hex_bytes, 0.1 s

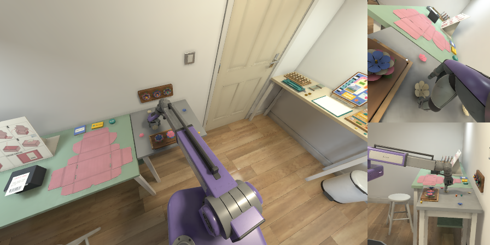R -238 781 611, 0 100 0, -97 0 -23, 31, tips 15 13 122, 15 82 123, 6 36 87, -8 31 78, -18 32 70. Base. Camera 816, 0 77 64, 100 0 0

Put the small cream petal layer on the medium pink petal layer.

80380381C800800800AC0800800800800800800800800800800800800800800800800800800
